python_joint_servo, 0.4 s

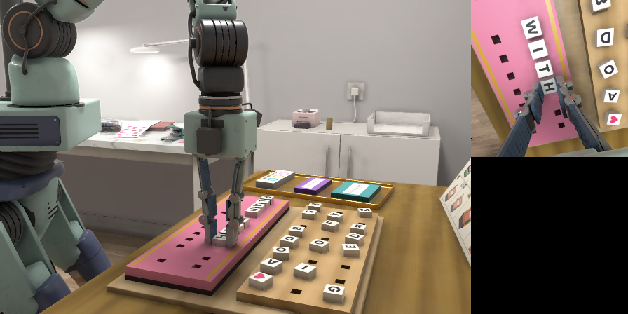R joints 12 47 -36 108 44 39 38, 388 -302 53, 0 1 -100, 92 -40 0, 22. Torso joints 390. Base. Camera 385 -993 307, 4 98 -20, 100 -4 0
arm.servo_j([0.207, 0.825, -0.634, 1.893, 0.765, 0.687, 0.671])
arm.gripper.move(0.022)
torso.move(0.390)
base.move(0.000, 0.000, 0.000)

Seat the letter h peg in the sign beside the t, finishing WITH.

arm.servo_j([0.206, 0.826, -0.634, 1.893, 0.765, 0.685, 0.672])
arm.gripper.move(0.037)
